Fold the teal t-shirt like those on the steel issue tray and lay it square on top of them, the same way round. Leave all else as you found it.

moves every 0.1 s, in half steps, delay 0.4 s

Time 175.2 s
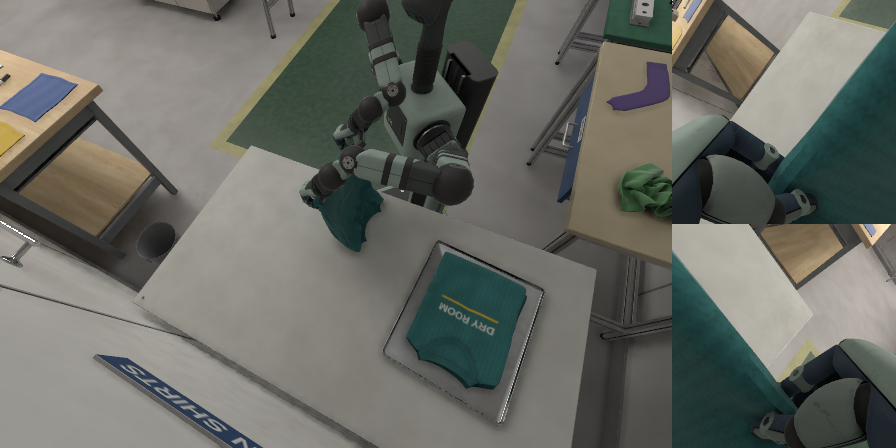C563 R497703418509599496409510539004t512527606i518544606m502543606r489542603e521624469 L474702371510599495588489453003t514474605i518458605m503459606r489461602e556644342

R501452504e503458499 L501450503e502456501
R501454503e501460498 L501454503e500458500
R501460503e499460496 L501460503e501462498
R501460503e499460497 L501460503e501462498
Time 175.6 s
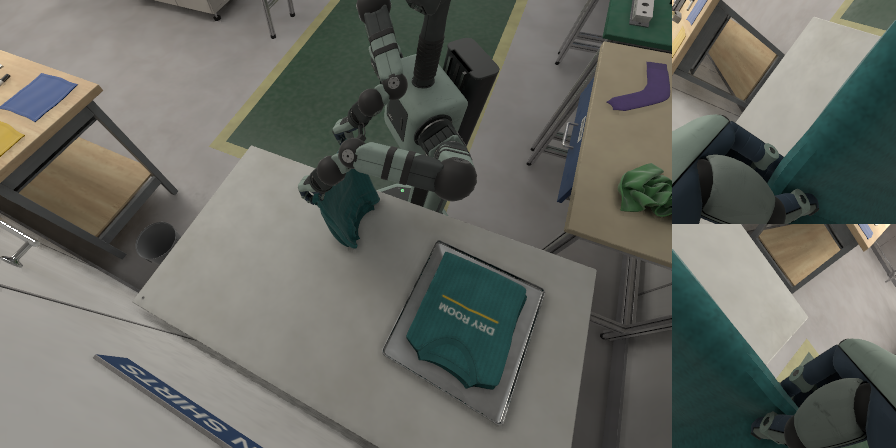C563 R497695418509599496408510539004t512527606i518544606m502543606r489542603e521615470 L474694371510599495588489453003t514474605i518458605m503459606r489461602e556636342

R503458503e501460498 L501458503e501460498
R503456503e501460498 L501454503e500460500
R502460505e499460497 L502458505e501460498
R501458504e501460498 L502458505e500460500
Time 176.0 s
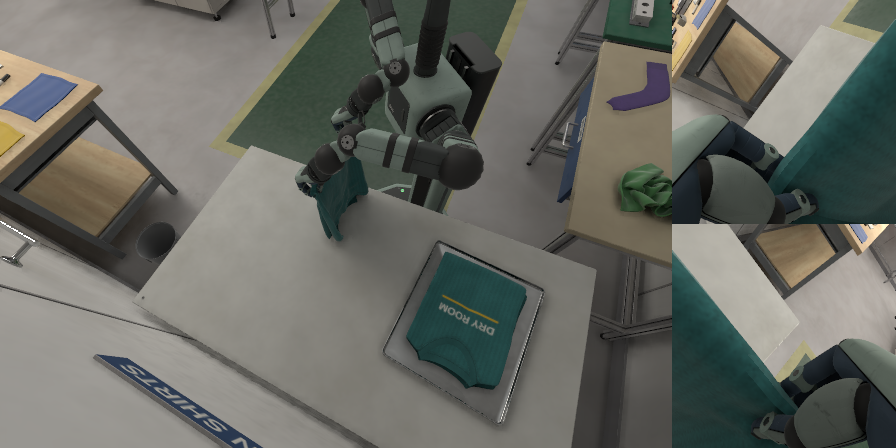C563 R497685418509599496409510539004t512527606i518544606m502543606r489542603e521606469 L474684370510599495588489453003t514474605i518458605m503459606r489461602e556627342

R501458503e501460498 L501458503e500460500
R501460503e499460496 L499458502e501460498
R503458503e499460497 L501456503e501460498
R503456503e501460498 L501456503e501460498
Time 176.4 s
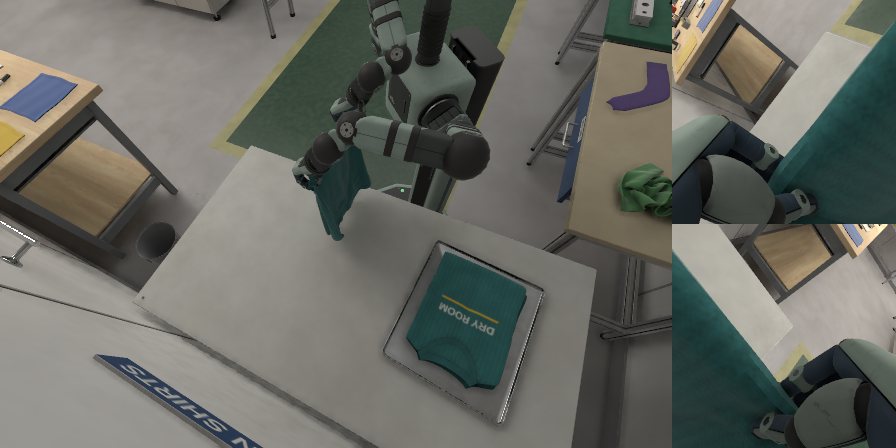C563 R497677418509599496409510539004t512527606i518544606m502543606r489542603e521599470 L474676371510599495588489453003t514474605i518458605m503459606r489461602e556620342

R503458503e499460497 L501458503e501460498
R501464504e498462495 L503464503e499462497
R501472504e494466494 L503472503e499466496
R501484504e496480494 L501482503e499480497
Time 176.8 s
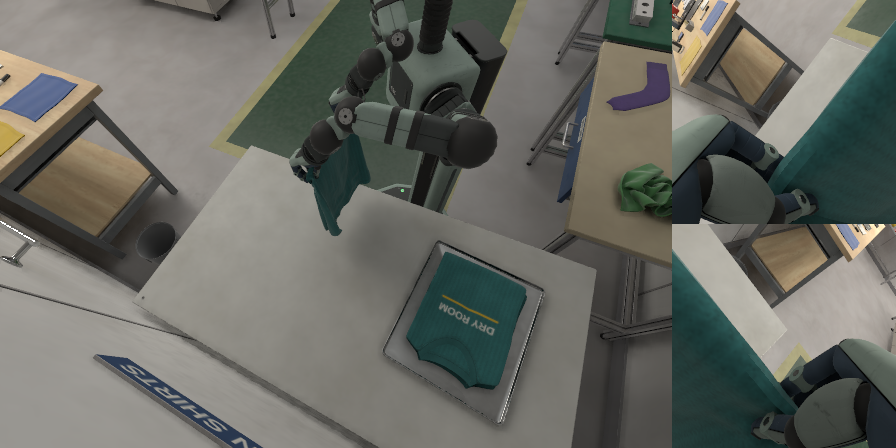C563 R497668418509599496409510539004t512527606i518544606m502543606r489542603e521590470 L474667371510599495588489453003t514474605i518458605m503459606r489461602e556611342

Le499494497
hold
hold
hold
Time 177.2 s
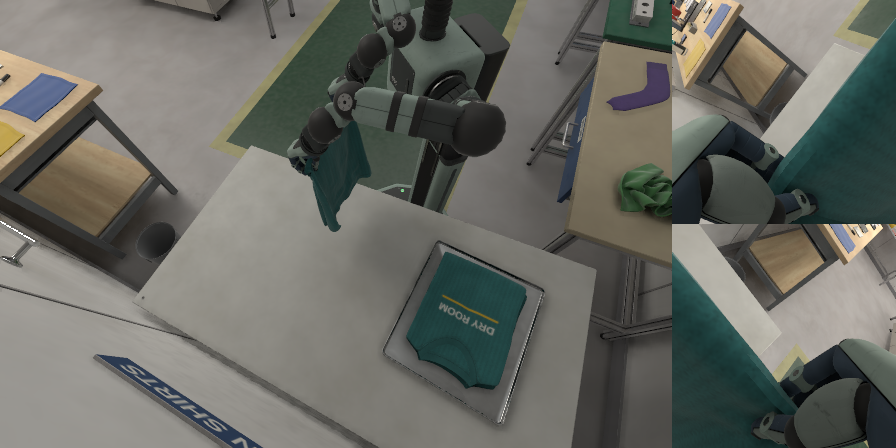C563 R497660418509599496409510539004t512527606i518544606m502543606r489542603e521582469 L474660371510599495588489453003t514474605i518458605m503459606r489461602e556603342

L501496504499500502500
hold
R503498503
hold
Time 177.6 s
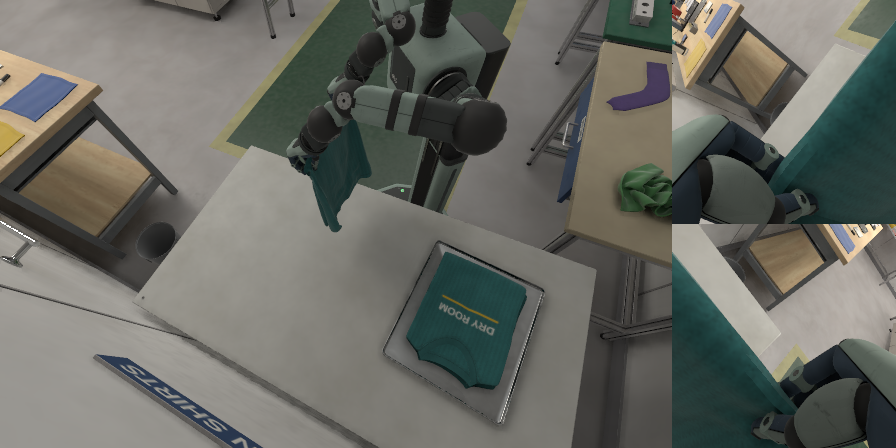C563 R497660418509599496409510539004t512527606i518544606m502543606r489542603e520581469 L474659370510599495588489453003t514474605i518458605m503459606r489461602e556602342

hold
L503498503
hold
hold
hold
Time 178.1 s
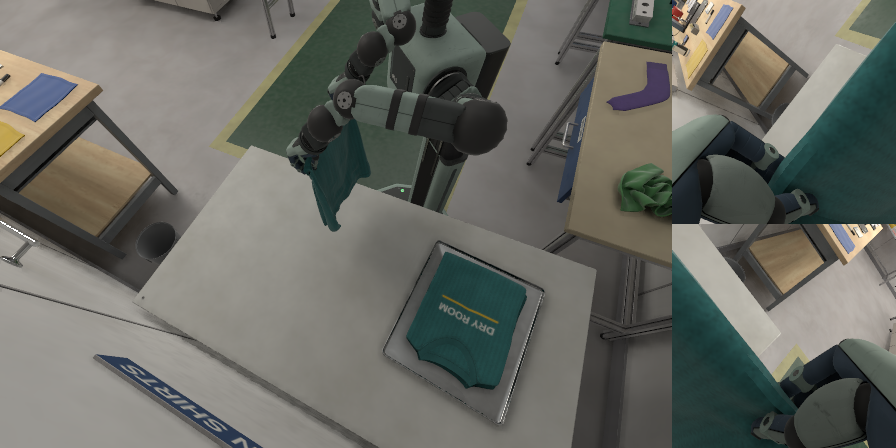C563 R497660418509599496409510539004t512527606i518544606m502543606r489542603e520581469 L474659371509599495588490453003t514474605i518458605m503459606r489461602e556602342

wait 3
B499501502
B497505508
B494511519
L507498498502500501500 B491518531
B487525542
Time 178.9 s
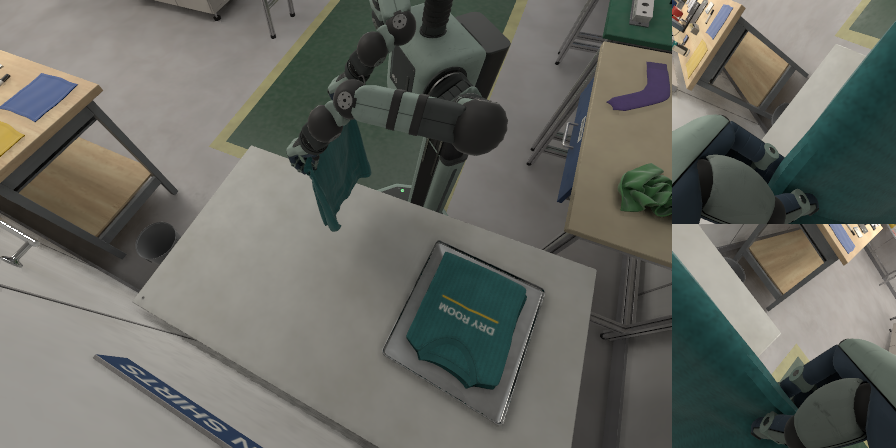C563 R497660418509599496408510539004t512527606i518544606m502543606r489542603e520581469 L474659370509599495588489454003t514474605i518458605m503459606r489461602e556602342

Rt506544475 L508498494 B483530551
R508498496 B480535559
B478539567
Rm503486492 B476541572
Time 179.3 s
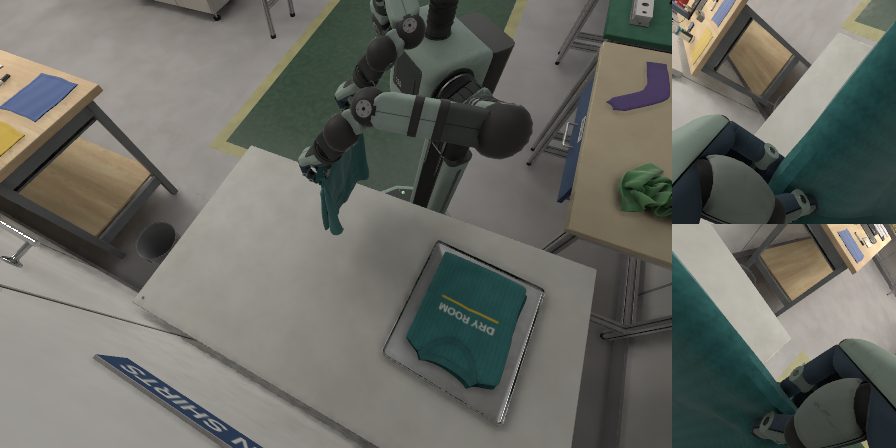C563 R506660407510599496405511531004t512527606i518544606m502543606r489542603e526581459 L488659358510599496592489461003t514474605i518458605m503459606r489461602e573602335

B474543575
B473544577
B474544578
B474543577
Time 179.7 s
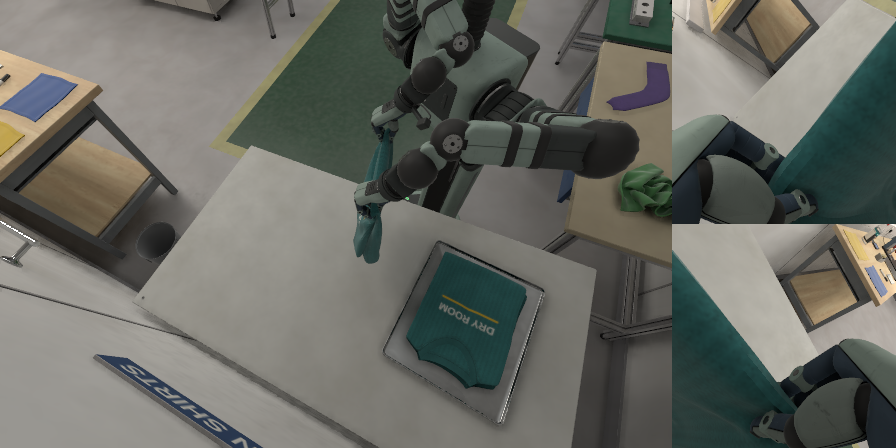C563 R528660386510599498402510514004t513527606i518544606m502543606r489541603e536581444 L518659334510599498597490477003t513475605i518458605m503459606r489461602e600602328

B475542573
B477539567
Rt504543475 B480535561
B483531553
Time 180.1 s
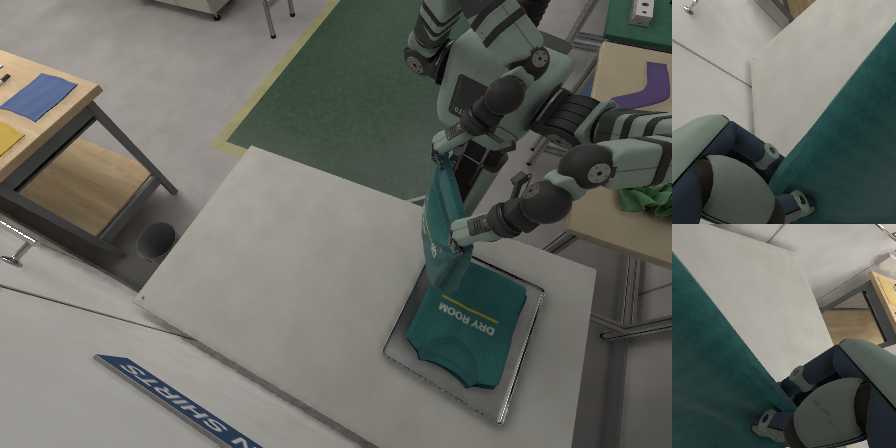C563 R564660364510599501401510491003t514528606i518545606m502543606r489541603e557581422 L566659311510599500599490500004t512475605i518458605m503459606r489460602e646602324

B486526544
B490519533
B493513522
B497506511
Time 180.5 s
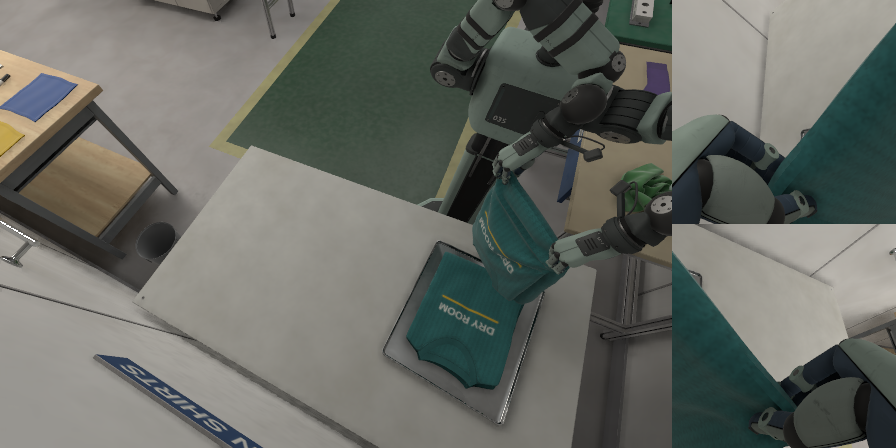C563 R600660352509600503405510470002t516528606i518545606m502542606r489540603e584581406 L614659301510600502597490522004t512475605i518458605m503459606r489460602e694602332

hold
hold
hold
hold
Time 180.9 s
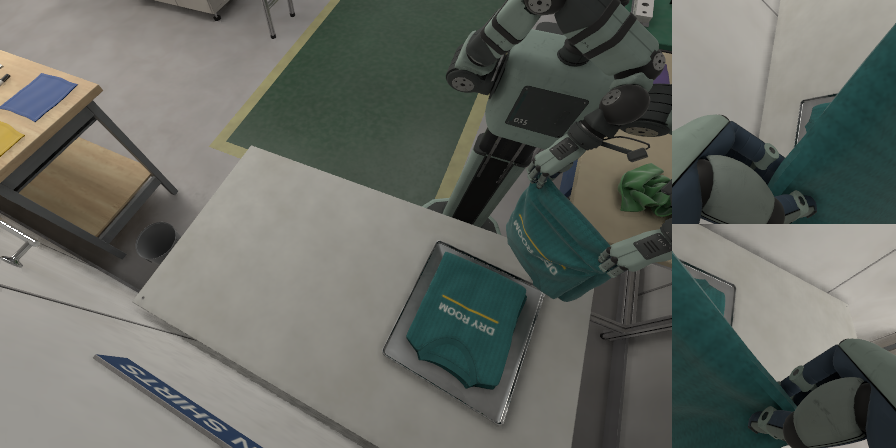C563 R613660350509600504408510463002t516529606i518545606m502542606r489540603e592581402 L630659300509600503595490529004t512475605i518459605m503459606r489460602e708602337

hold
hold
hold
hold
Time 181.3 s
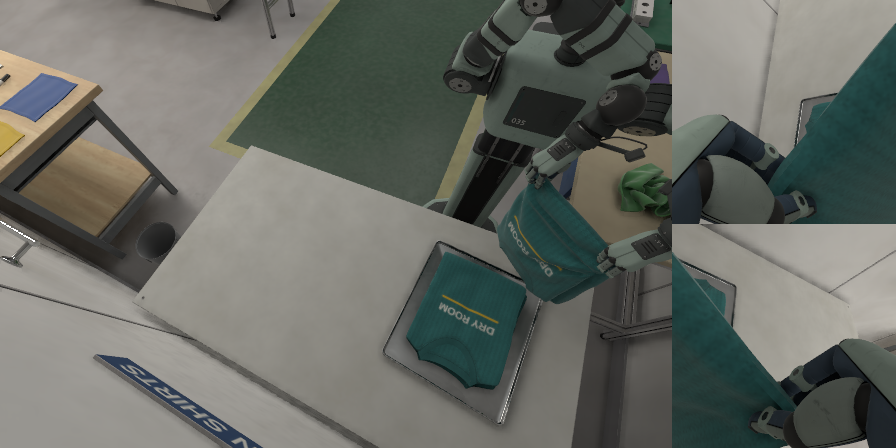C563 R611660350510599504408510463002t516529606i518545606m502542606r489540603e593581402 L629659300510599503595490529004t512475605i518459605m503459606r489460602e708602337

hold
L497498503
hold
hold
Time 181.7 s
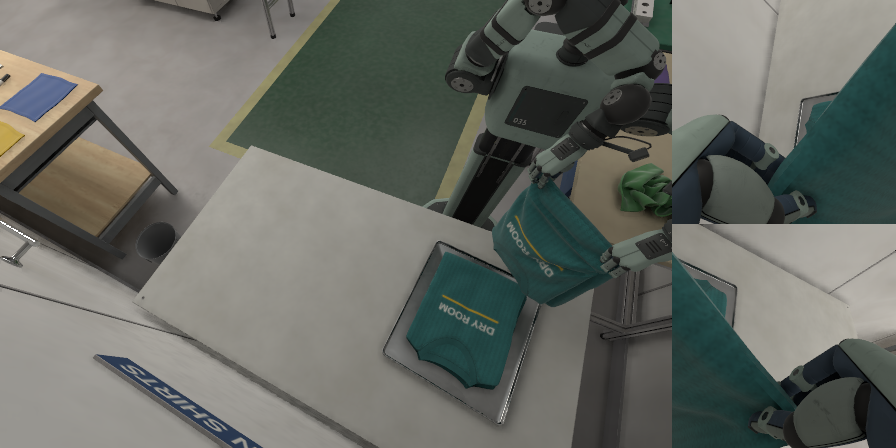C563 R612660350509599504408510463002t516529606i518545606m502542606r489540603e593581402 L630659300510599503595490529004t512475605i518459605m503459606r489460602e708602337

hold
hold
hold
hold
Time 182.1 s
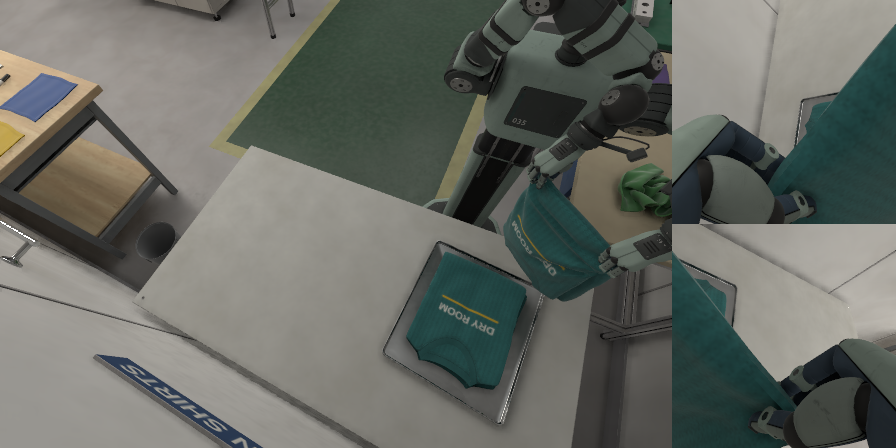C563 R612660350509599504408510463002t516529606i518545606m502542606r489540603e593581402 L629659300510599503595490529004t512475605i518459605m503459606r489460602e708602337

hold
hold
hold
hold
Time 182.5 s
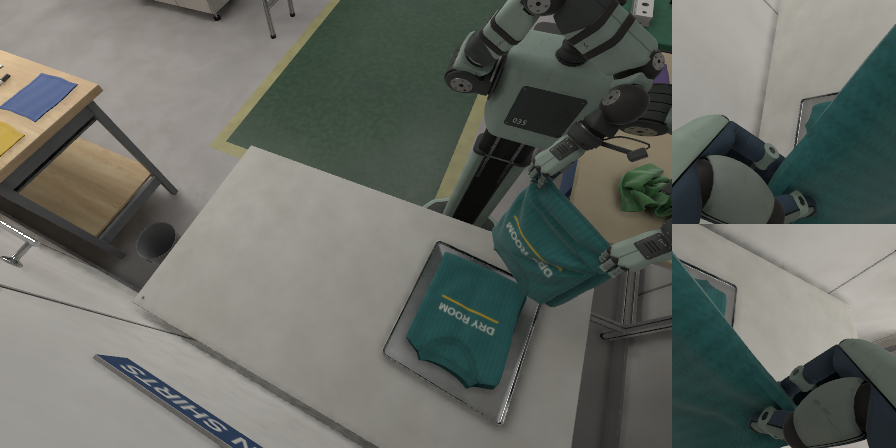C563 R612660350509599504408510463002t516529606i518545606m502542606r489540603e593581402 L629659300510599503595490529004t512475605i518459605m503459606r489460602e708602337

hold
hold
hold
hold
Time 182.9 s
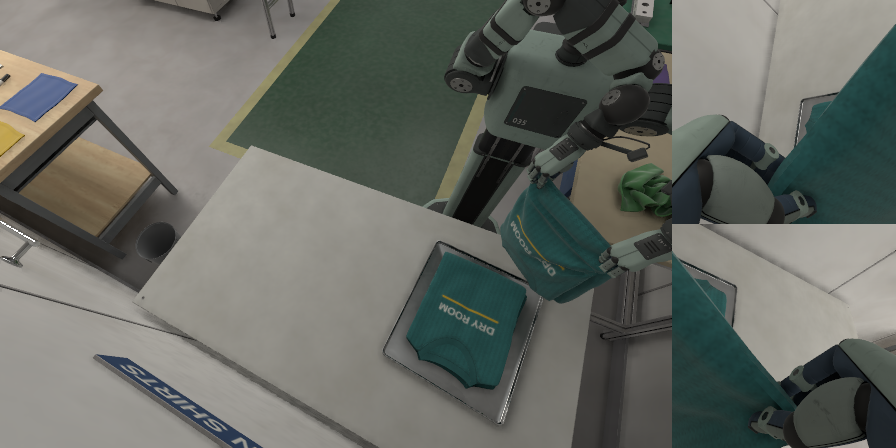C563 R612660350509599504408510463002t516529606i518545606m502542606r489540603e593581402 L630659300510599503595490529003t512475605i518459605m503459606r489460602e708602337

hold
hold
R496498501 L497498501
R492498497499498502500 L496498499499498502500
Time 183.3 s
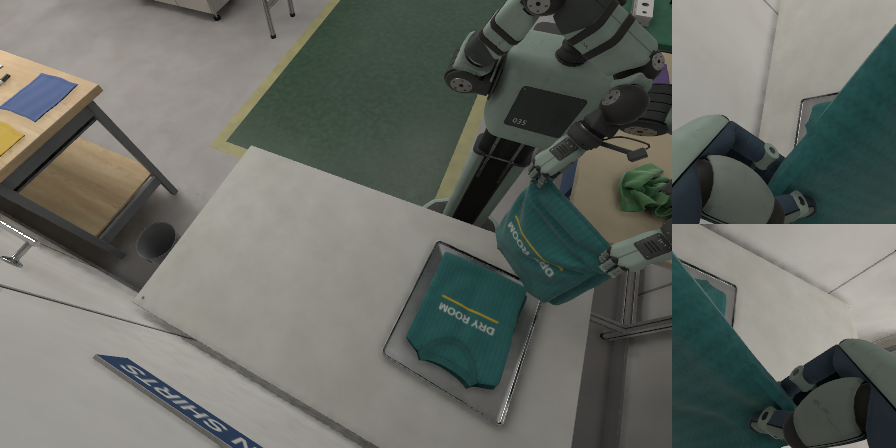C563 R612660350509599504408510463002t516529606i518545606m502542606r489540603e593581402 L629659300510599503595490529003t512475605i518459605m502459606r489460602e708602337

R488498492499496502500 L494498494499496502500
R483498488499494504500 L491498490499494504500
R477498481498494506500 L488498485498494506500
R473498476496492505500 L486498480495492507500
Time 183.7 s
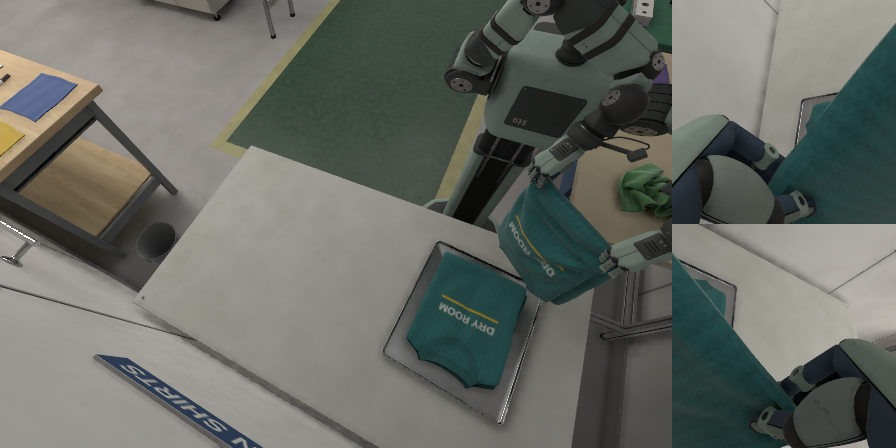C563 R611660349509600504408510463002t516529606i518545606m502542606r489540603e593581402 L629659299509600503595490529003t512475605i518459605m502459606r489460602e708602337

R466500469495490507500 L483498475495490507500
R460500463495490509500 L478498471497488509500
R454498456494488511500 L476498466496488511500
R451498451494486511500 L475498462494486511500
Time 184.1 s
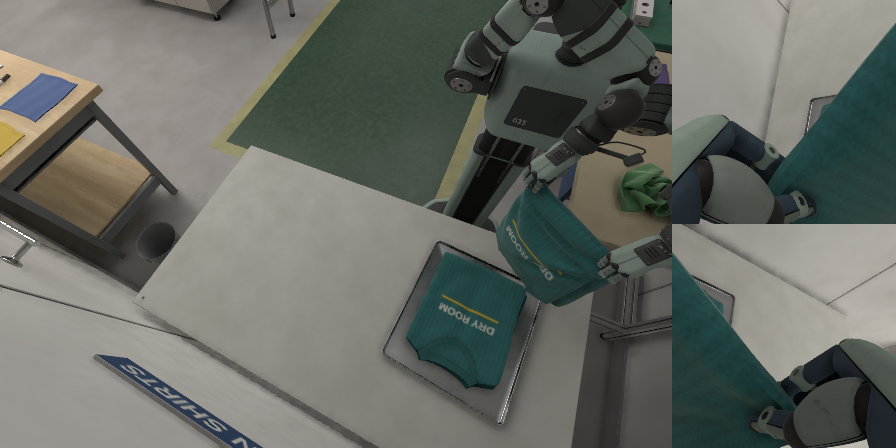C563 R607660345506600503409506459002t516529606i518545606m502542606r489540603e593581402 L627659296506600502594494533004t511474605i518459605m502459606r489460602e707603336

R446498447492484510500 L471500460493484513500t507460478
R443498444490482511500 L470498460493482513500
R441498443490484511500e470516470 L470498460492482512500
R443500444492484512500e464520464 L470498460492484512500
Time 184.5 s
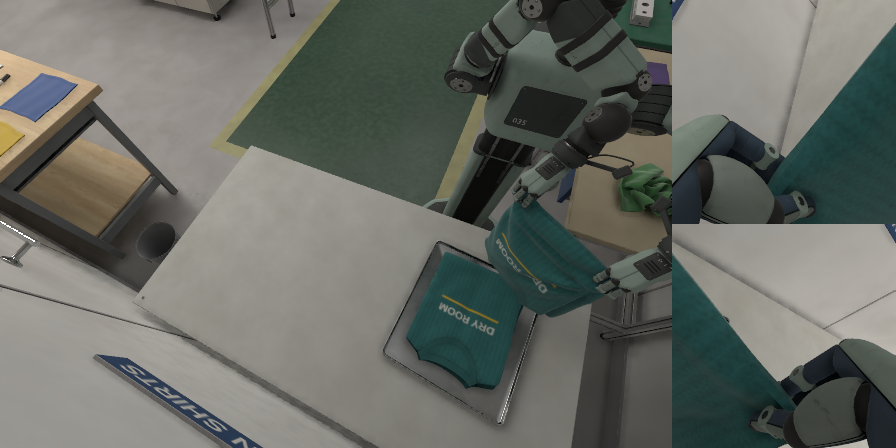C563 R598660336499600500413499451002t517529606i518545606m502542606r489540603e591582400 L622659289499600500591501541004t511474604i518459605m502459606r489460602e705604334

R442500442490484511500 L468498459492484512500
R444498442490484511500 L470498460491484514500
R444498442490484511500i497472485 L469500462489484513500
R446498443488482511500 L469498462490482511500
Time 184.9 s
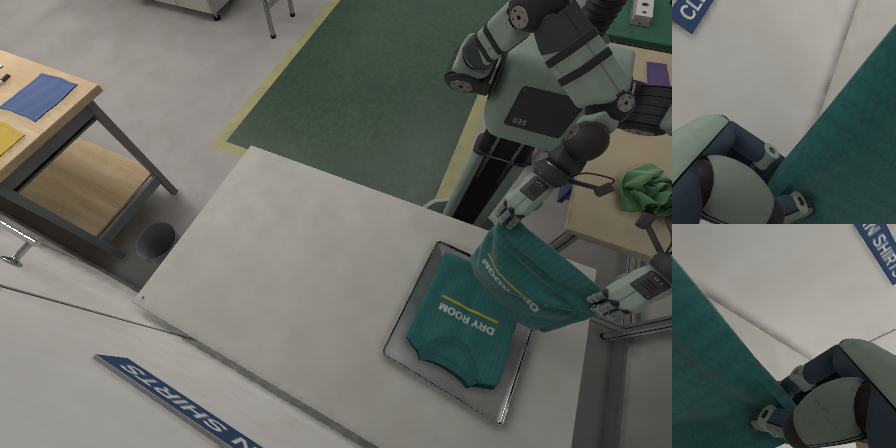C563 R585660321490599493421488440002t517530606i518546607m502542606r489539603e585585394 L615659278489599493584513553004t511474604i518459605m502458606r489460603e699606330

R444498442488482511500 L469498462490482511500
R442498442488484511500i497471485 L466498463490484511500
R445500440488484509500 L466500463490484511500e464520481
R447500439487484508500 L467500461490484511500
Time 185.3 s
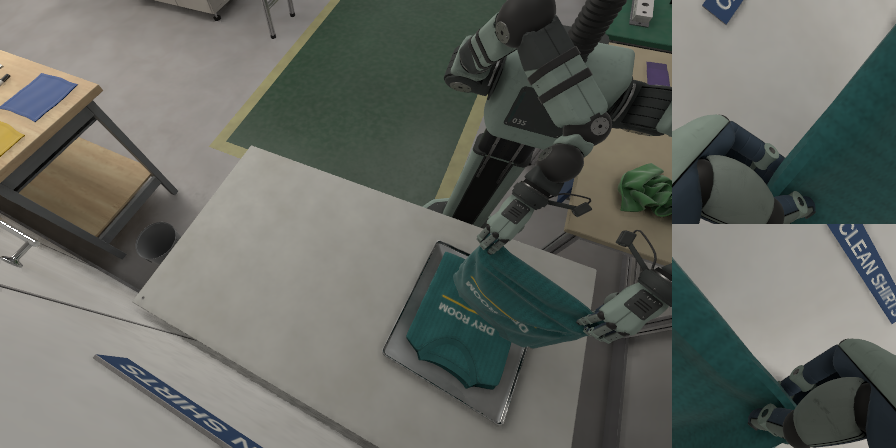C563 R572660307483597484431477431001t518530605i518546607m502542606r489539602e580588390 L608659268482597485575524562004t511474604i518459605m502458606r489459603e694608327

R448500437486484510500 L468502459488484509500
R450500438486486510500 L466500456488486509500
R452502439487488508500 L466502456488486511500
R452502439487488508500 L467502455488488511500
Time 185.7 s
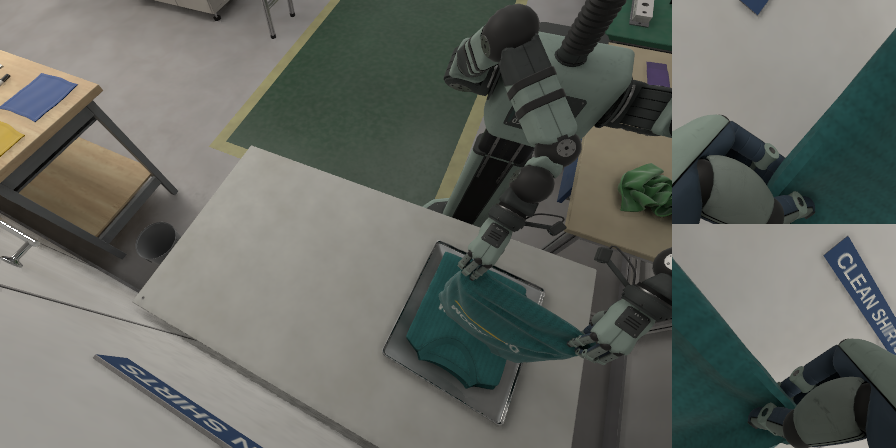C563 R560660293479594474442467426001t518530605i518546607m502542606r489539602e574593385 L600659258476594476564534569004t510474604i518459605m502458606r489459603e687611324

R456502438487490508500 L470504453488490509500
R459504441487490506500 L469504455487492508500
R465504448487492506500 L472504458488492509500
R470502453488494504500 L476504464489494507500
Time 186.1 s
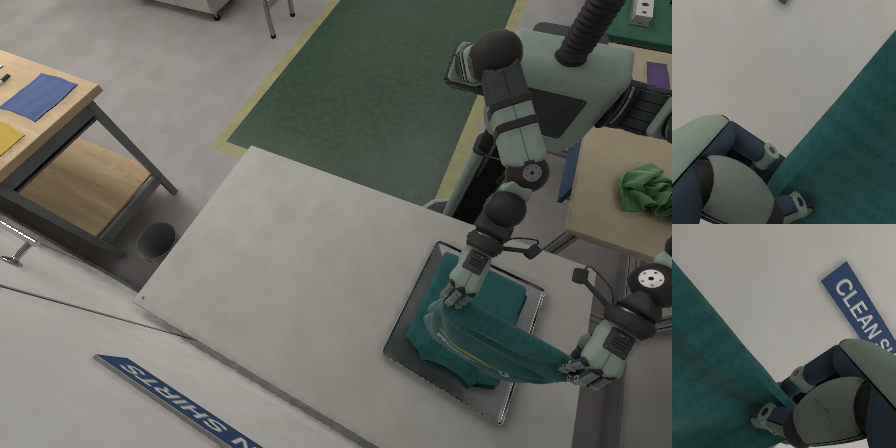C563 R551661280476591465450458424001t518531605i518546607m502542606r489539602e570598381 L594660249473590467556543571004t510474604i518459605m502458607r489459603e679613322

R475502462490496505500 L481504470492496506500
R479502469490496505500 L484502473492496506500
R485500476492496504500 L488500481492496504500
R489498483495496502500 L492500487495496502500
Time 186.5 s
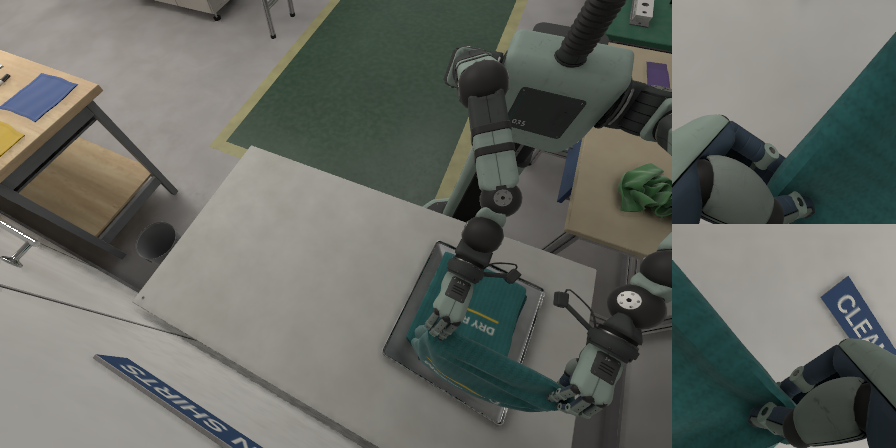C563 R542662266474586456458449425001t519531605i518546607m502542606r489539602e567608374 L587661238470586458549551571004t510474604i518458605m502458607r489459603e669619320

R493498491496498501500 L494500494
R495500496 L497498497497500501500
R497498501
hold
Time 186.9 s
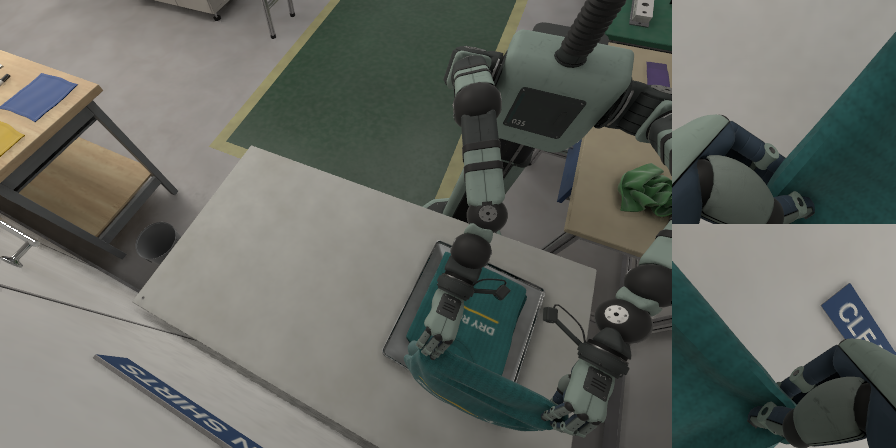C563 R538663258473583451462444427001t519531605i518546607m502542606r489539602e566618369 L583662231469583453545557569004t510474604i518458605m502458607r489459603e661625319

hold
hold
hold
R497498508 L500498506
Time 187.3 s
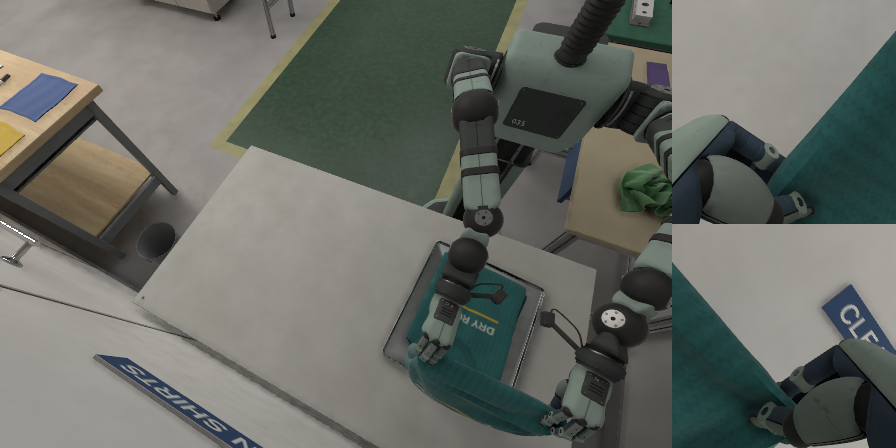C563 R537663257473582450462443427001t519531605i518546607m502542606r489539602e566619369 L582662230469582452545557569004t510474604i518458605m502458607r489459603e660626319

hold
R499496508 L502496507
hold
hold
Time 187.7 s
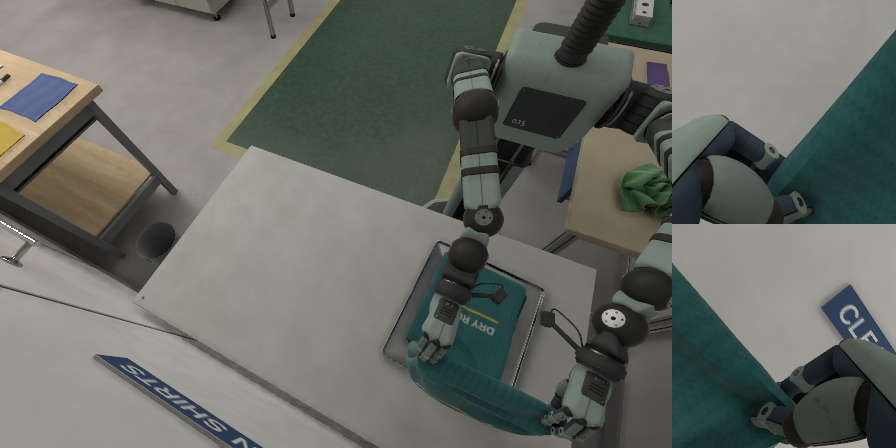C563 R537663257473582450462443427001t519531605i518546607m502542606r489539602e565619369 L582662230469582452545557569004t510474604i518458605m502458607r489459603e660626319

hold
hold
hold
L501498504
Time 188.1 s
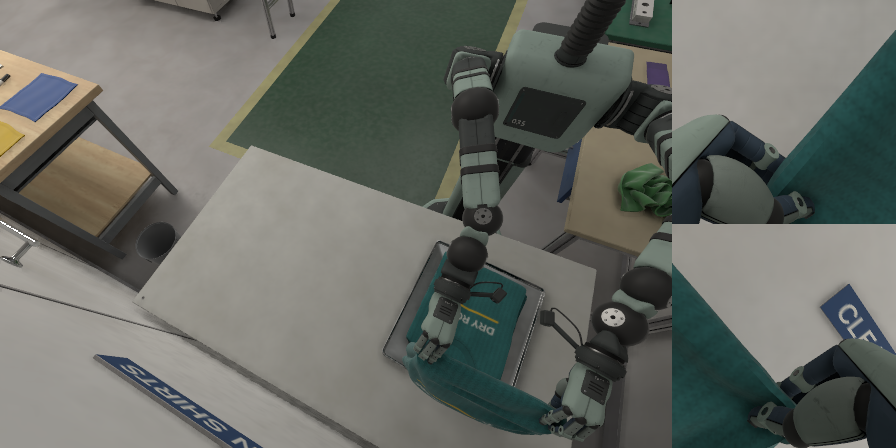C563 R537663258473582450462443427001t519531605i518546607m502542606r489539602e565619369 L582662231469582452545557569004t510474604i518458605m502458607r489459603e660625319

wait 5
R501502504 L502502505
R500508506 L502508505
R499518508 L502516507
R501526509 L503524510
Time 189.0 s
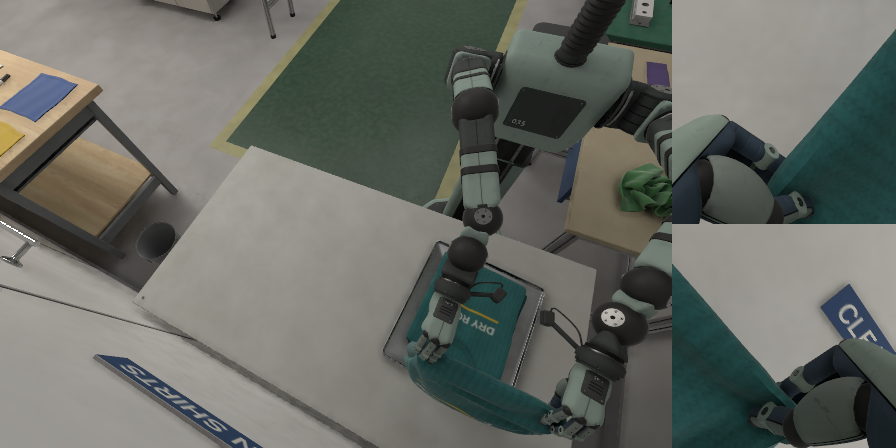C563 R537663257473582450462443427001t519531605i518546607m502542606r489539602e565619369 L582662231469582452545557569004t510474604i518458605m502458607r489459603e660625319

R503536510 L503534510
R502542511 L505544510
R505548515 L508550513e509532493
R508550520 L510548519
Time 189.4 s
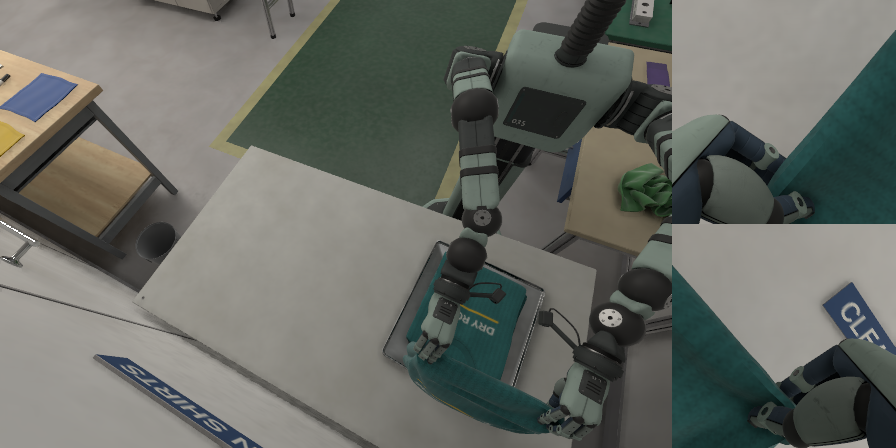C563 R537666258473582450462443427001t519531605i518546607m502542606r489539602e565620369 L583665231469582452545557569004t510474604i518458605m502458607r489459603e661627319

R512548525 L514546526
R514544532 L518542532499500502500
R518538538497500501500 L521538537
R521534543 L523536542
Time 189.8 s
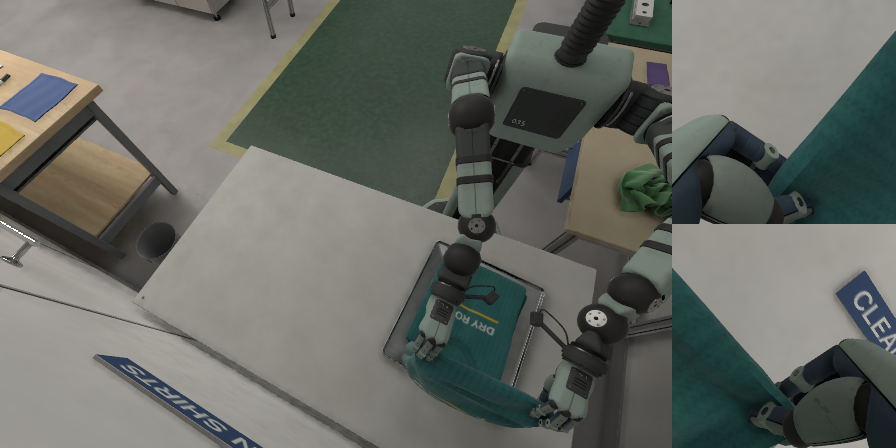C563 R538675259473582450462443427001t519531605i518546607m502542606r489539602e564622368 L583674232469582452545557569004t510474604i518458605m502458607r489459603e663630318

R522534546 L525534545
R523534544 L525534545
R523534544 L523532544
R522534546e494506500 L525532545
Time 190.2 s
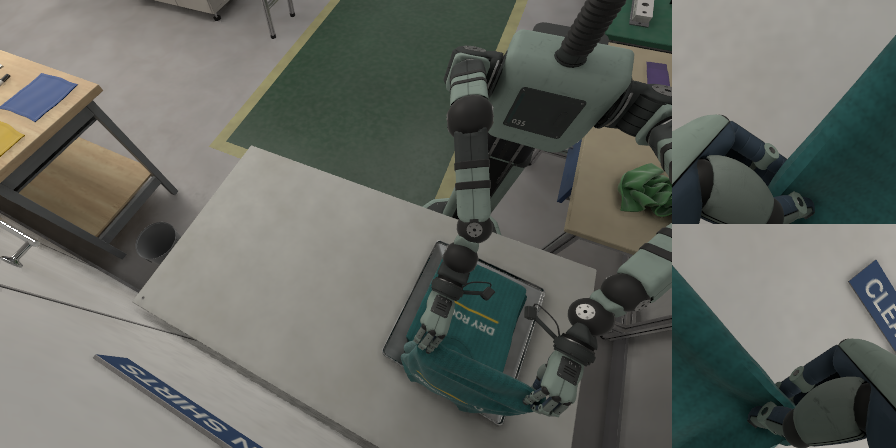C563 R542686266473582449462442428001t519531605i518546607m502542606r489539602e564621368 L587685239468582452544558569004t510474604i518458605m502458607r489459603e670632316

R522534546e492510497 L524532547497500501500
R522534546 L524532547e522516497
R522534546 L525534545
R525534545 L525534545
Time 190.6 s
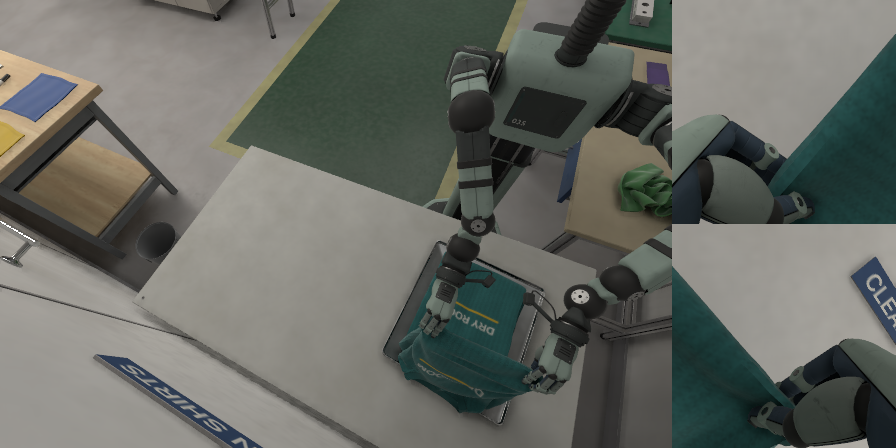C563 R546692274473581449462442428001t519531605i518546607m502542606r489539602e564620369 L592692247468582452544558569004t510474604i518458605m502458607r489459603e675632316

R522532541497500501500 L523530542
R520528539 L520528539
R516524533 L517522531
R510518525 L512516525
